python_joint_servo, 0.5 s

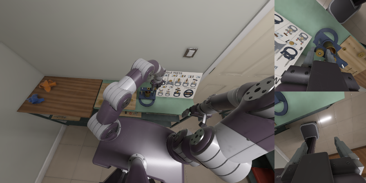R joints 28 -5 28 133 0 24 -28, 257 -294 331, 0 0 -100, 0 -100 0, 94. L joints -27 48 23 66 0 44 -118, 497 -37 227, 0 0 -100, -57 82 0, 38. Torso joints 874. Camera 8 14 934, 51 12 -85, 23 -97 0
right.servo_j([0.486, -0.094, 0.494, 2.317, -0.003, 0.425, -0.483])
right.gripper.move(0.094)
left.servo_j([-0.478, 0.836, 0.397, 1.146, -0.002, 0.765, -2.051])
left.gripper.move(0.038)
torso.move(0.874)

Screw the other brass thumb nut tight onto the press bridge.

right.servo_j([0.486, -0.096, 0.493, 2.318, -0.003, 0.425, -0.483])
left.servo_j([-0.475, 0.658, 0.448, 1.304, -0.002, 0.733, -1.947])
